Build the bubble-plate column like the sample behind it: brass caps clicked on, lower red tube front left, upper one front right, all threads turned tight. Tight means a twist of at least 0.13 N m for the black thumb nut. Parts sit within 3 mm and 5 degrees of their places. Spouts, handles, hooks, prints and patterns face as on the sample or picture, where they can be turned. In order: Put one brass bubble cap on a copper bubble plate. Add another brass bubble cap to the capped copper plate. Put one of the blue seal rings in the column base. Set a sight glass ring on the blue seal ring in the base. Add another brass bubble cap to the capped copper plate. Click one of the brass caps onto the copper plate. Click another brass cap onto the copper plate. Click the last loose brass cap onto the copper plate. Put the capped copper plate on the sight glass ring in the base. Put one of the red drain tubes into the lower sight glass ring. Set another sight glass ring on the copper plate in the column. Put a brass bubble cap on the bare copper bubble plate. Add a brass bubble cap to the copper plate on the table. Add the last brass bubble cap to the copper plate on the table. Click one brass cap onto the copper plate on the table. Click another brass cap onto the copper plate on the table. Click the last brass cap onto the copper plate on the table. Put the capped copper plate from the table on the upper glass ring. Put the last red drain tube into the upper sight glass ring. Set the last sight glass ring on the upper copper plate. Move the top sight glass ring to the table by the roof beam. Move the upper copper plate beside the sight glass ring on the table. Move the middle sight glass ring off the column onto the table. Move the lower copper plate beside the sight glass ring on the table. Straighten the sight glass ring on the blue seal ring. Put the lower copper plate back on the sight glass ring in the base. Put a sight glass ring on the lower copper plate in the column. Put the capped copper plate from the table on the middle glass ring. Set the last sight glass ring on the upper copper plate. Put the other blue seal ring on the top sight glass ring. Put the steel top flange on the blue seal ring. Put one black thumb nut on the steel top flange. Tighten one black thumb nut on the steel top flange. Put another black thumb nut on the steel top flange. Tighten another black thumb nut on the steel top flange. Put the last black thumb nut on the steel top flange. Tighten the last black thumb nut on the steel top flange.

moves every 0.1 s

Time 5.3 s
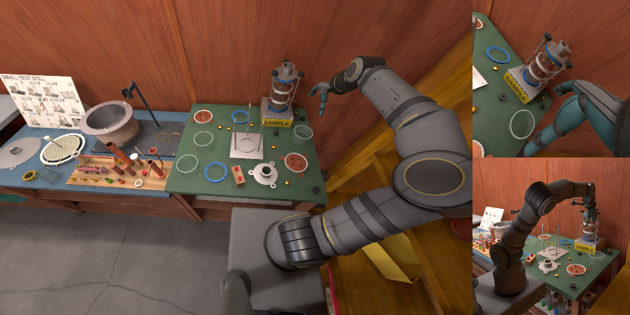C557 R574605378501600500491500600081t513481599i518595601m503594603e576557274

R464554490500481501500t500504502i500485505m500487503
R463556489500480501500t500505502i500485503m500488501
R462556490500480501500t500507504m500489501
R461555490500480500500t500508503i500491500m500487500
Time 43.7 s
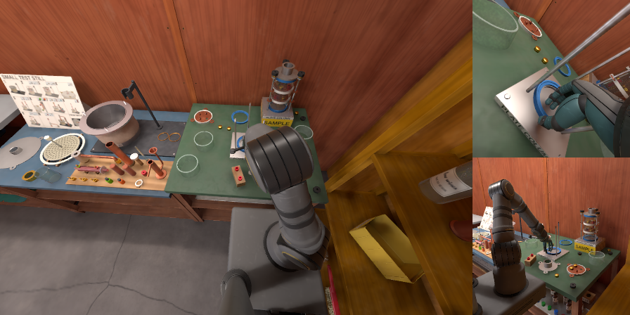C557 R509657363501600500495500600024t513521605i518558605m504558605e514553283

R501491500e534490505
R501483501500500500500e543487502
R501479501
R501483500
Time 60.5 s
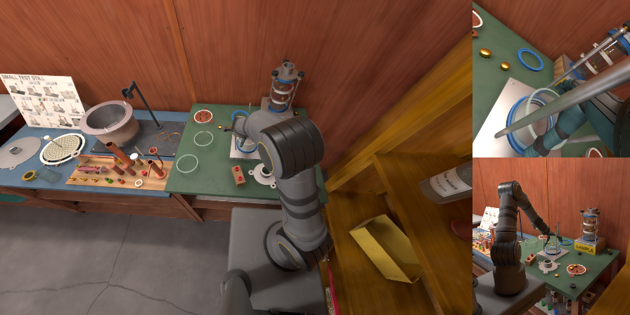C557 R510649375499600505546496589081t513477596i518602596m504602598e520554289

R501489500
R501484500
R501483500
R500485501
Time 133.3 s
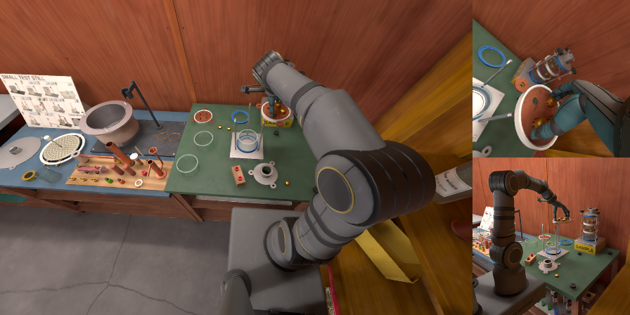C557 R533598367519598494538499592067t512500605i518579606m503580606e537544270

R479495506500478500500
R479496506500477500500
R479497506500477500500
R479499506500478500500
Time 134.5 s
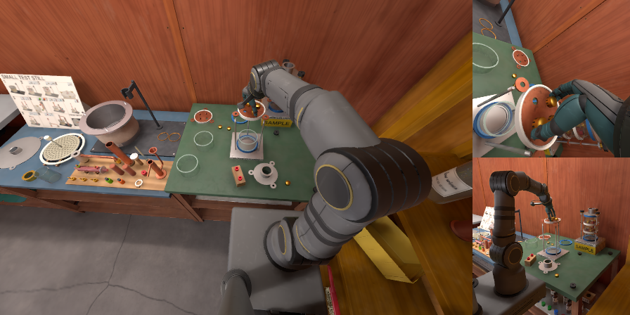C557 R512602373518598509462498592067t512500605i518579606m503580606e537545271

R498508500501493500500
R500503500
hold
hold
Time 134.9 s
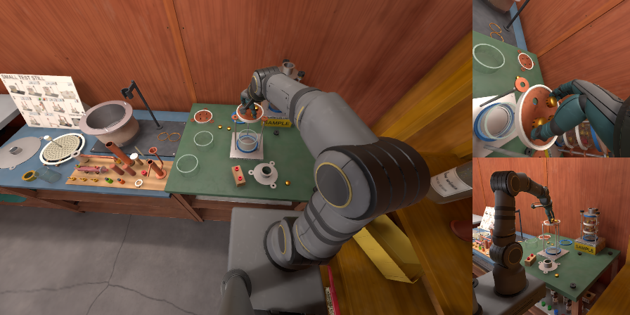C557 R510605373518598512454498589067t512500605i518579606m503580606e537545271

hold
hold
hold
hold
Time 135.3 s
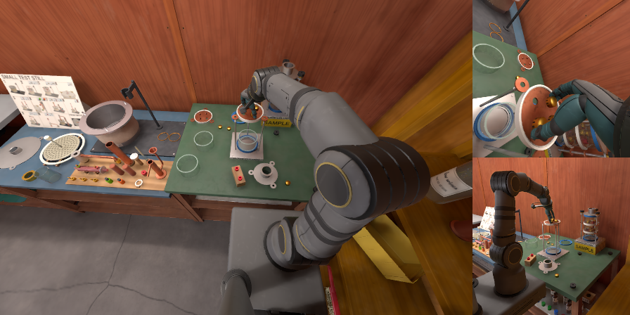C557 R510605373517598512454498589067t512500605i518579606m503580606e537545271

Ri499490500
hold
hold
Ri499490501
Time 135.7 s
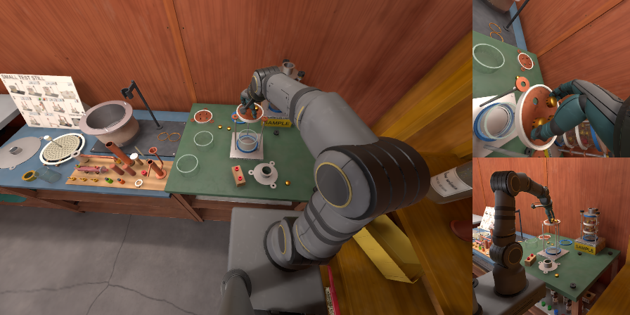C557 R510605373517598512454498589067t512500605i518579606m503580606e537545271

R501500500499500500500
R501502500498500500500
R502504500498500501500
R501504500
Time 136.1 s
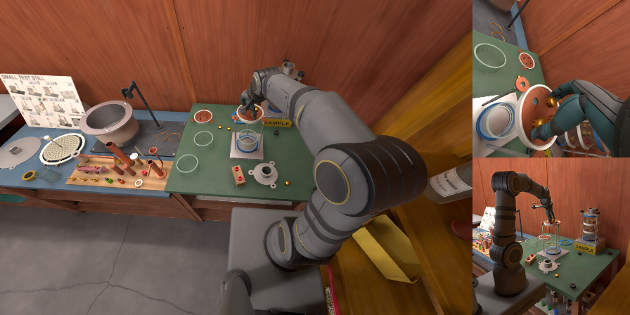C557 R511606373517598510454499589067t512500605i518579606m503580606e537545272

R501504500
R501504500
R501504500
R501504500t500517501
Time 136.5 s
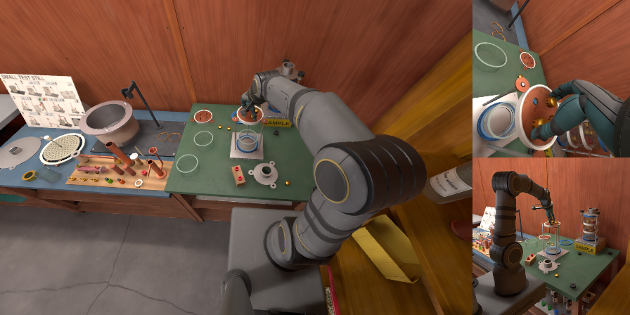C557 R511608373517598510454499589067t512500605i518579606m503580606e537545273

hold
hold
hold
hold
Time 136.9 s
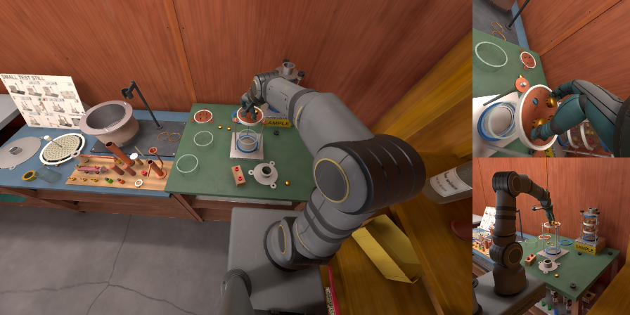C557 R511609373517598510454499589067t512500605i518579606m503580606e537545273

hold
hold
hold
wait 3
R501507500
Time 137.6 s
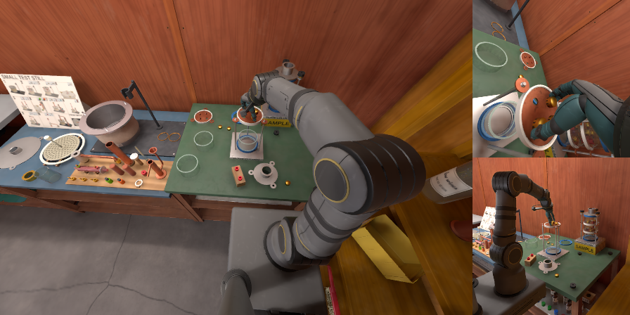C557 R511609373517598510454499589067t513500605i518579606m503580606e537545273

R501515500
R501524500t500517500
R500526500500500499500
R500527500
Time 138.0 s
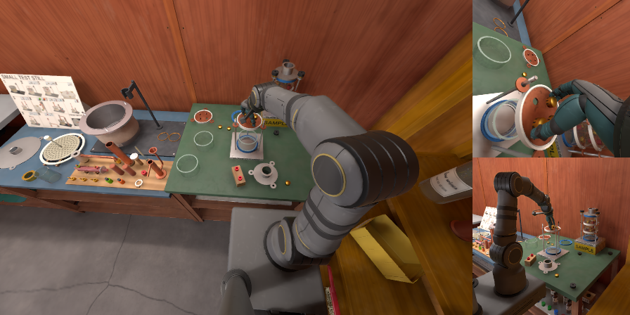C557 R511618373517598509454499589067t513500605i518579606m503581606e537546275

R500528500
R501528500
R501528499
R500527500
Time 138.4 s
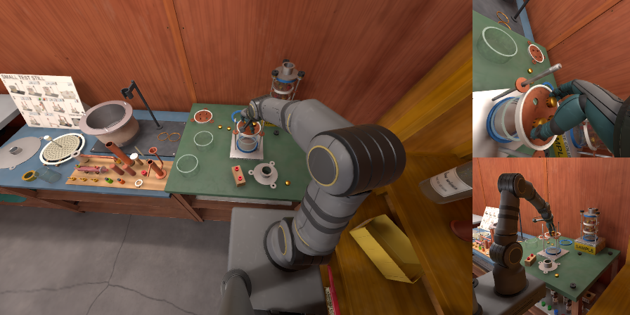C557 R511627373518598509454500589067t513500605i518579606m503581606e537547279

R500527500
R500527500
R501527499500500499500
R501522500
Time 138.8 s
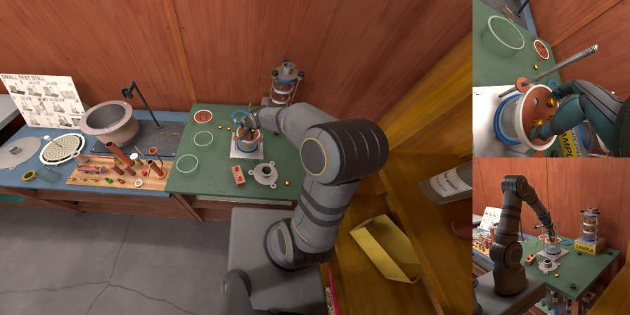C557 R511637373518598509454500589067t513500605i518579606m503581606e536548283

R501516500
R501510500
R501506500
hold
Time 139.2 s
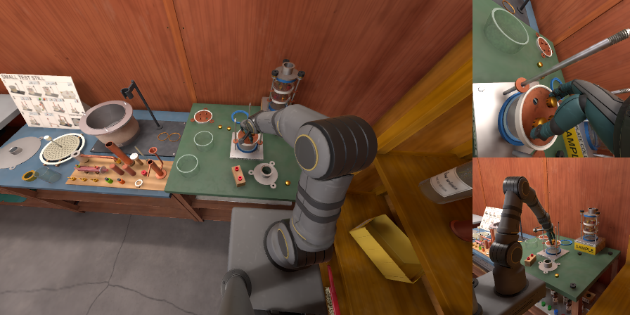C557 R511642373518598509454500589067t513500605i518579606m503581606e535549286

R500500500t499517500m502492499
hold
hold
R501499500m501492500
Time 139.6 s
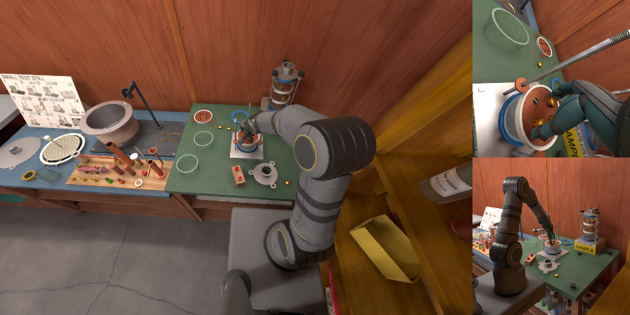C557 R510643373518598509454500589067t513500605i518579606m504581605e534549286

Rt499514501i499493501m501494500
Rt500505500i500497500m500498500
Rt500499500i500501500m500501500
Rt500499500
Rt500498500i500502500m500502500
Rm500502500
Rt500499500i500501500
hold
R501499500t500498500i499501500
R501493500i499502500
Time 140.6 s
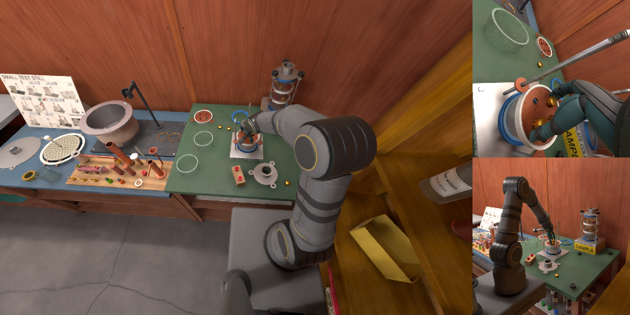C557 R511642373519598510454500589074t513496605i518582606m503584606e534549286

R501485500t500498500
R500481500
R501483500
R500490500
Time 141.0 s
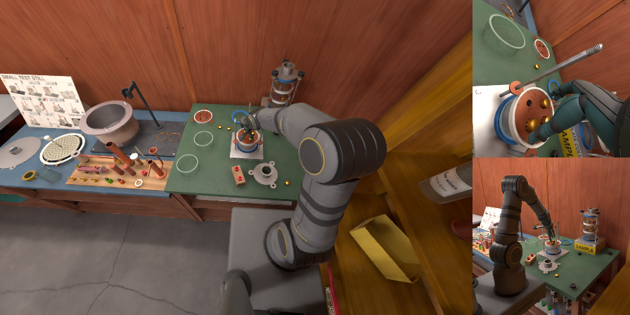C557 R510637373519598510454500589077t513494605i518584606m503584606e536548283

hold
hold
hold
R501492499500501501500t500501500i500499500m500498500
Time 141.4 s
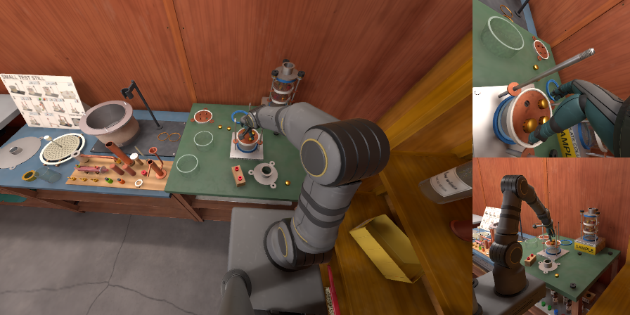C557 R510636373519598510454500589077t513494605i518584606m503584606e536548283

R502486496499503501500t500507500i500493500m500493500
R503484485499508503500t500511500i500489500m500489500
R504489472498513504500t500510500i500490500m500489500
R502496457498518506500t500509500i500491500m500494500
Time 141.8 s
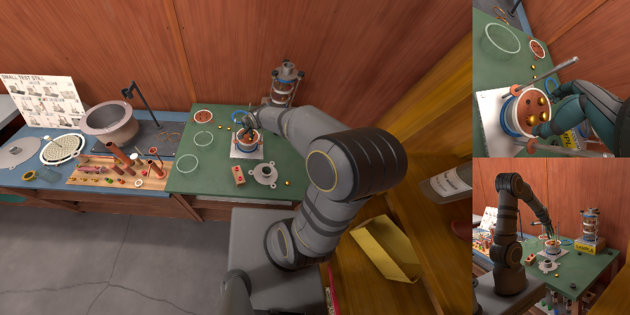C557 R511632366516599506464500593055t513505605i518573606m504573606e536546277

R499502449498520506500t500503500i500497500m500495500
R494508446498521507500t500503500i500498500m500496500
R488512448498521507500i500498500
R482515453498522507500t500502500
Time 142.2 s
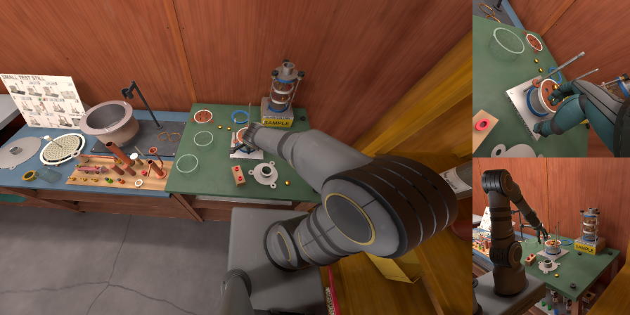C557 R508634348509600501488500599048t513508605i518569606m504569606e537544263

R478516459499522507500i500500499m500498500
R475517467500521506500t500507499i500496499m500497499
R476518476500519506500t500499500i500500499m500500499
R481518486500515504500t499500500m500501500
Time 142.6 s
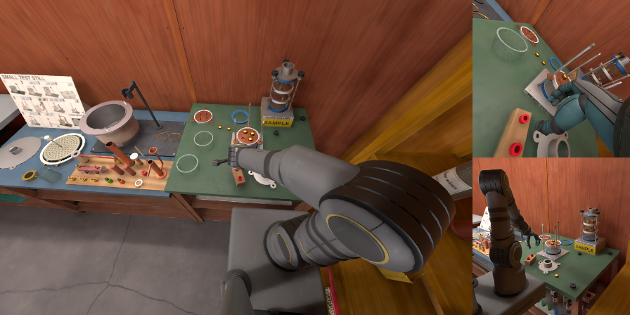C557 R500640336502600500513500599043t513511605i518567605m504567605e536544261

R489515493500510503500t500498500i500502500
R495510498500505502500
hold
hold
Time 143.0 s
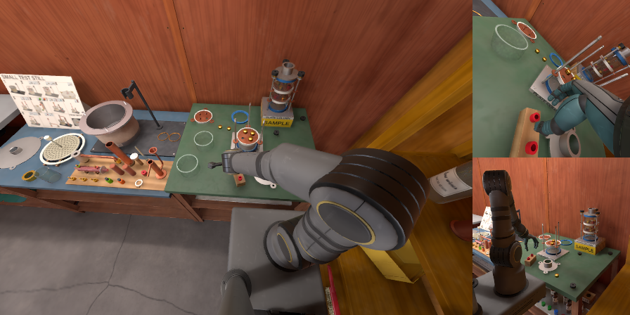C557 R497644335500600500519500598046t513510605i518569605m504568605e534544265

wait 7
R502500501
hold
hold
hold
